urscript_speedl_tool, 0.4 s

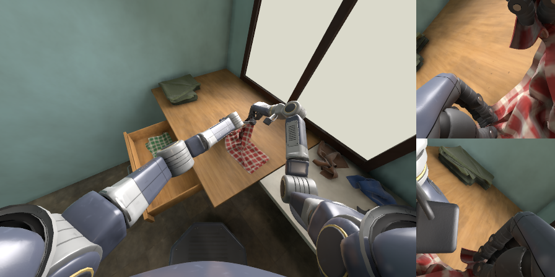R 235 535 560, -17 95 26, -54 -31 78, 0, tips 16 38 125, 22 50 126, 3 45 124, -13 47 121, -27 49 110. L 118 631 544, 0 100 3, 5 3 -100, 0, tips 14 -36 125, 22 -50 125, 6 -51 126, -10 -41 64, -21 -40 57. Base. Head 0 52. Camera 1408, 0 79 61, 100 0 0

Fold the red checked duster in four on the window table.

speedl(in_tool([0.000, 0.000, 0.000, 0.00, 0.00, 0.00]), a=5) # right
rq_move(255) # right
set_thumb([0.000, 0.000, 0.000]) # right
set_index([0.000, 0.000, 0.000]) # right
set_middle([0.000, 0.000, 0.000]) # right
set_ring([0.000, 0.000, 0.000]) # right
set_little([0.000, 0.000, 0.000]) # right
speedl(in_tool([-0.001, 0.000, -0.006, 0.00, 0.00, 0.00]), a=5) # left
rq_move(255) # left
set_thumb([0.000, 0.000, 0.000]) # left
set_index([0.000, 0.000, 0.000]) # left
set_middle([0.000, 0.000, 0.000]) # left
set_ring([0.000, 0.000, -0.008]) # left
set_little([-0.001, -0.001, -0.006]) # left
set_base([0.000, 0.000, 0.000])
set_head([0.00, 0.00])
